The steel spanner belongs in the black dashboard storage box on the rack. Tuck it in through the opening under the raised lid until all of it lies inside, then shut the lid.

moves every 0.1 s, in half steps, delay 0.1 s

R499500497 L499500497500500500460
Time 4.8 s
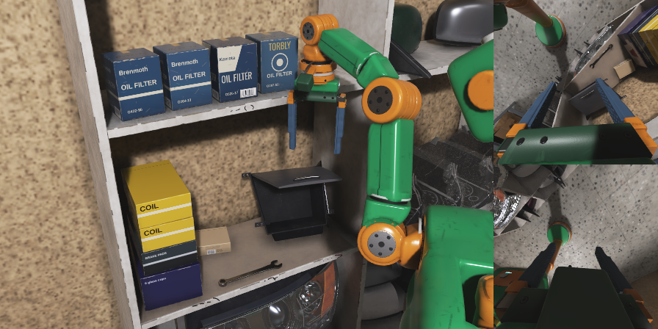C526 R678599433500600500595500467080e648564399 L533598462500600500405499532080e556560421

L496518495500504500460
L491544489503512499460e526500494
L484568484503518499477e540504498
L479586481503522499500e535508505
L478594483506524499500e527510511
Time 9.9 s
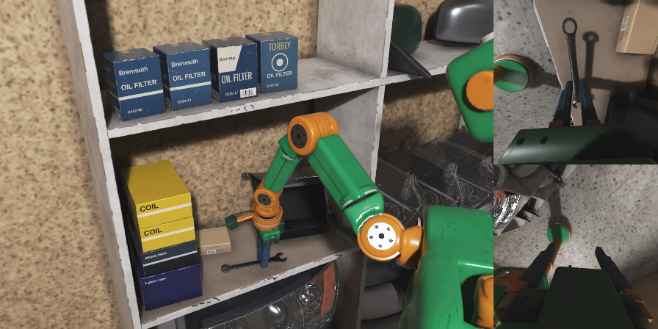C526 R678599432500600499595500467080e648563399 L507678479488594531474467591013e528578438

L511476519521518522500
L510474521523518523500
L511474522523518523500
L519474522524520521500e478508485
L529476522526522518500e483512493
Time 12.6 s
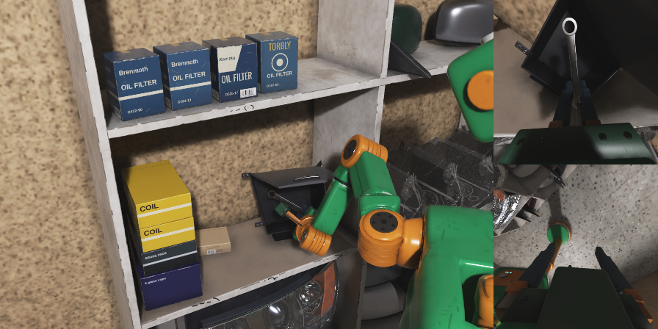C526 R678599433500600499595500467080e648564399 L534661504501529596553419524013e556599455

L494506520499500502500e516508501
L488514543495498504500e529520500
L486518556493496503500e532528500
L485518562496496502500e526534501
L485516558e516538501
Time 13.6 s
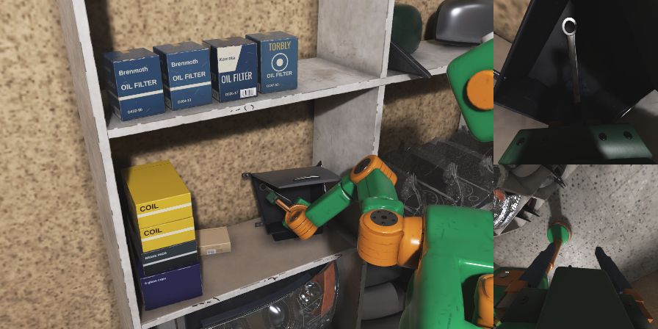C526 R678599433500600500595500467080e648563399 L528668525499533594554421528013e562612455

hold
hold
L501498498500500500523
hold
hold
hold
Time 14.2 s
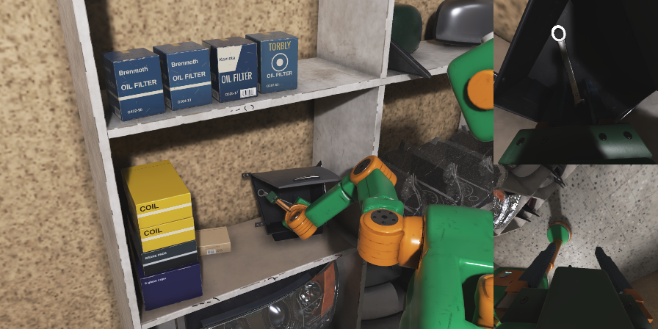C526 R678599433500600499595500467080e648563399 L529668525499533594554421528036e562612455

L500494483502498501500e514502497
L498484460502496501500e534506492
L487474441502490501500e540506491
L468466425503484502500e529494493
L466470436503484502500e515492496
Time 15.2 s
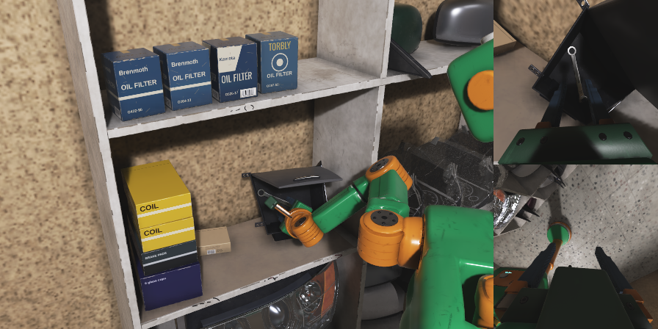C526 R678599433500600499595500467080e648564399 L523661510488531594552421533036e570611453

L479488474500490500464
L457476449502478501500
L444470436502470501500
L436466430502466501500
L434460433502464501500
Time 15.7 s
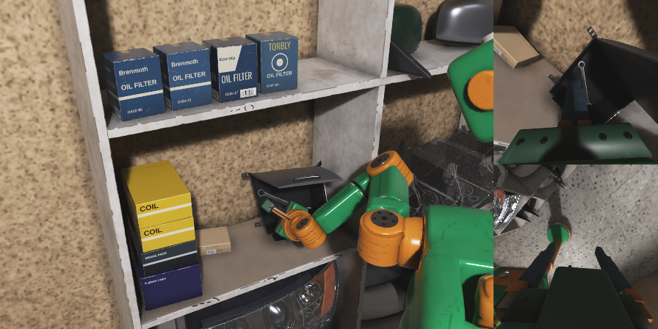C526 R678599432500600499595500467080e648564399 L509654496466531589544422544000e569607453

L440454442503462499500
L449442458502462497500
L457430474502464494500
L474418492502466487500
L492412504500472478500
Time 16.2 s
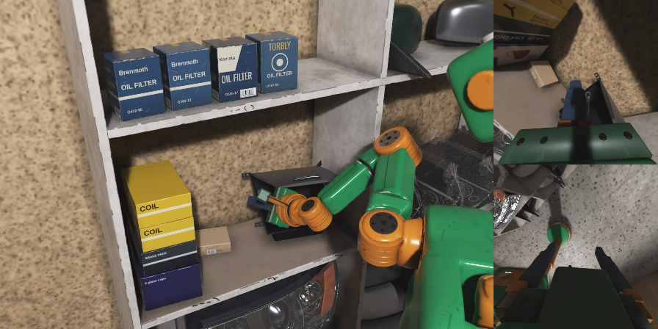C526 R678599433500600499595500467080e648564399 L499639490443533576525419554000e573589447

L519416515496482471500
L542426524492490468500
L558444525492498468500
L569464523491506467500
L572484522492512466500
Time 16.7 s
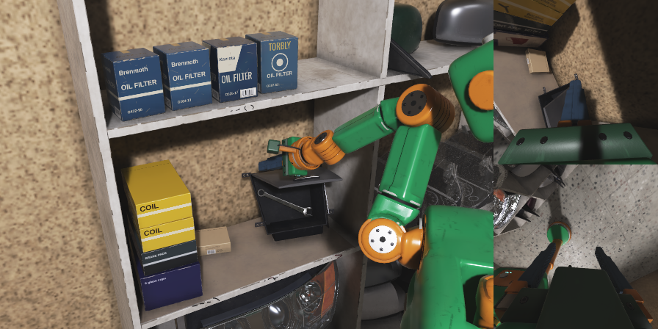C526 R678599432500600499595500467080e648564399 L511621496451554568498421561000e568562421

L570494518494514467500
L555502511494514474500e446484476
L543506508495512479500e476496493
L540506505496512481500e492500502
L538504504498512482500e496500502
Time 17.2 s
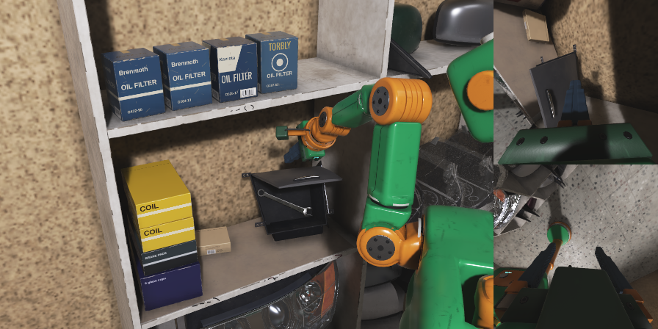C526 R678599433500600499595500467080e648564399 L525620499472566569487426566000e557558415

L538502504498512484500e496500502
L534502504498512484500e495500504
hold
L504500498
hold
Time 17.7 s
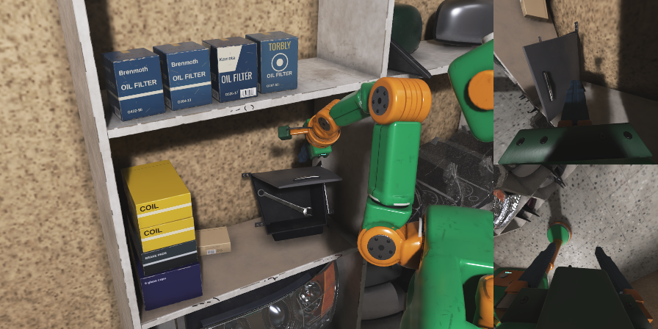C526 R678599433500600500595500467080e648564399 L531621501484570570484428568000e557558415

hold
L503520485501502498500e499500502
L505540475e499502502
L504544476e494502505
L502540482497500501500e489502512
L503538485496500499500e496504517
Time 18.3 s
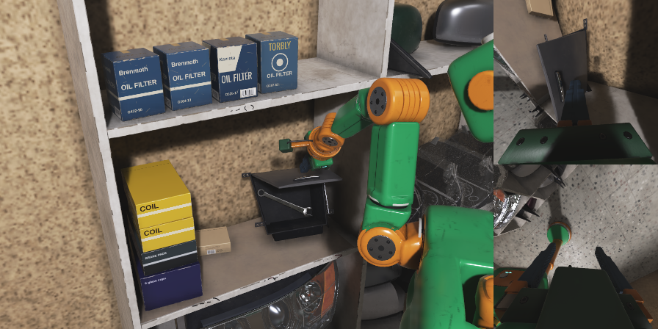C526 R678599432500600499595500467080e648564399 L532628497484569570484428568000e555558415

L502538487496500499500
L501554488494500498500
L501572496494500498500e572546575
L498582506493500500500
L495582518493500500500
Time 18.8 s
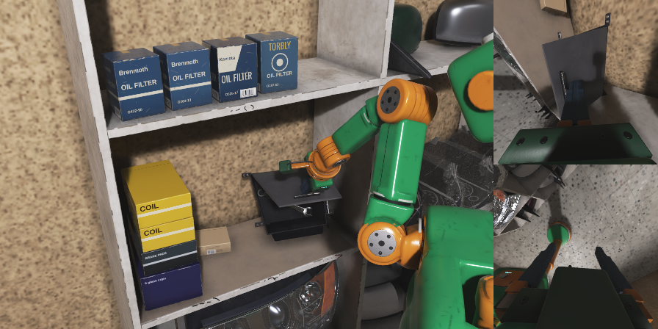C526 R678599432500600500595500467080e648564399 L532644495485574566484432572000e568567430

L491578528494500498500
L489574531496500499500
L490562529e501562552
L494548527e506556538
L495534521e506546526
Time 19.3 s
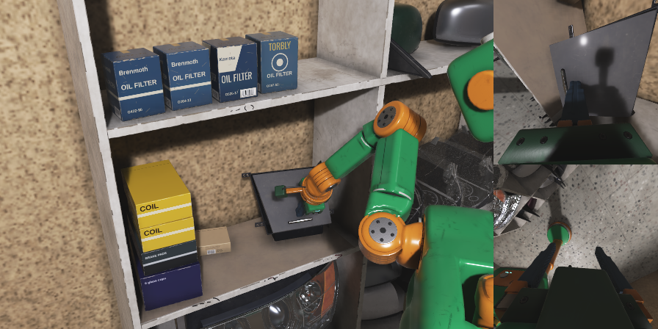C526 R678598433500600500595500467080e648564399 L530665504486576563484436575000e569583446

L496524517e505536518
L498518513e504526512
L497518512e502524511
L498518511e499518509
L499518509e497510505
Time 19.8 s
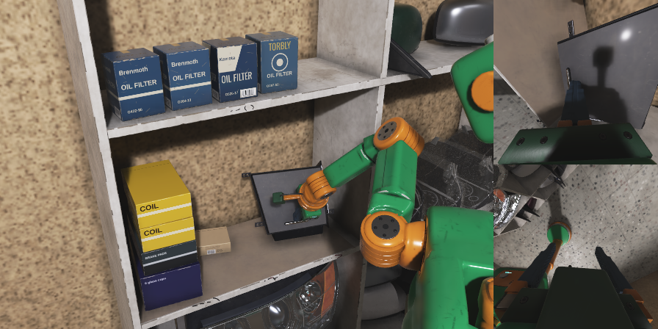C526 R679599431500600500595500467080e648564399 L530668507485575564484434574000e570590449

Le495506504
hold
hold
L502502494
L507478468
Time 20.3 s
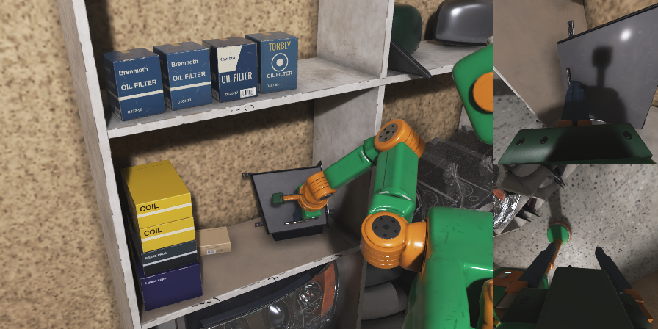C526 R678599432500600500595500467080e648564399 L530668506485575564484434574000e571589448

L513454441
L521442415
L518454423499500497500
L508480460
hold
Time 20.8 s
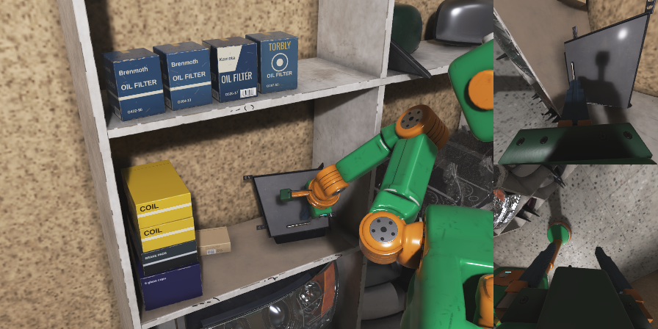C526 R678598431500600500595500467080e648563399 L533657491486576564483435574000e577579439

hold
hold
L499500497
hold
Le488488497
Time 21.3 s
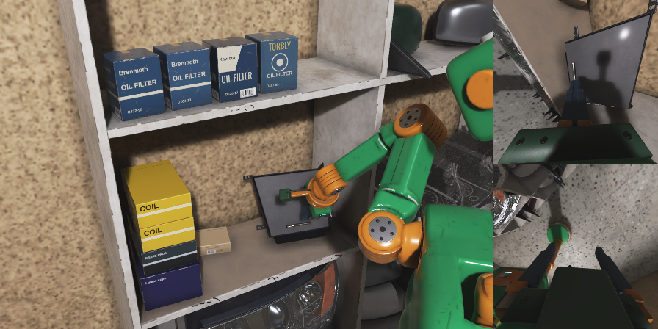C526 R678599433500600499595500467080e648564399 L533658492486577563483436575000e577579439

L501498496e477480494
L503494488500498500540e485476487
L508484467500500500540
L509480458500500500540
L506488473500500500540
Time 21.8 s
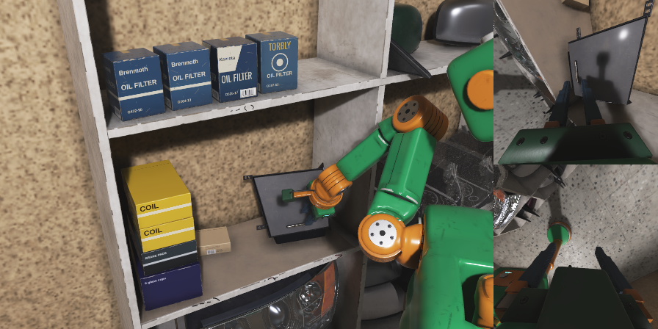C526 R678599433500600499595500467080e648564399 L534655487486576563483436575040e575573434

L502498489500500500540
L499502497
hold
hold
hold
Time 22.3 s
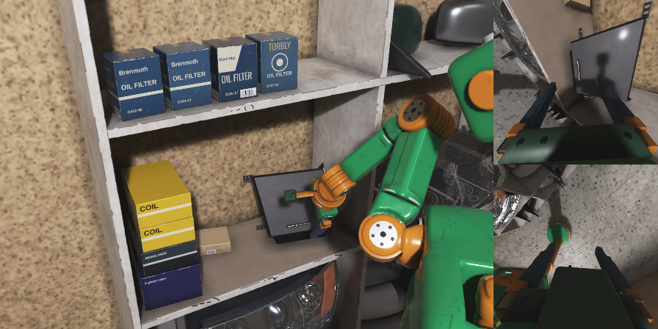C526 R678599433500600499595500467080e648564399 L535655486486576563483436575080e576573433

hold
hold
hold
hold
hold
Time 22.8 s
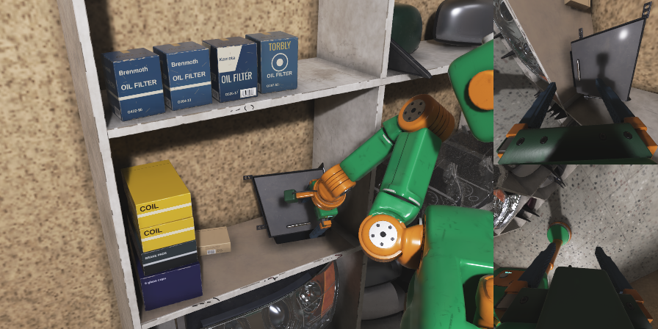C526 R678599433500600500595500467080e648564399 L535655486486576563483436575080e576573433

hold
hold
hold
hold
hold
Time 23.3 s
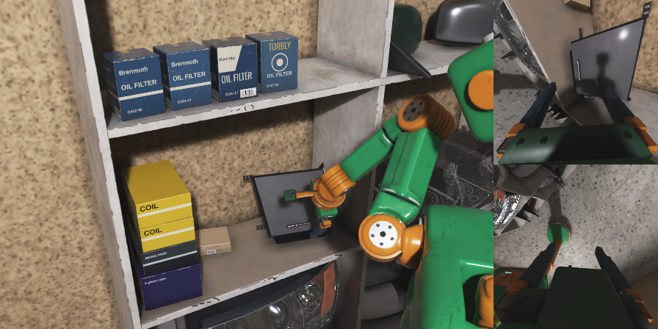C526 R678599433500600499595500467080e648564399 L535655486486576563483436575080e576573433

done
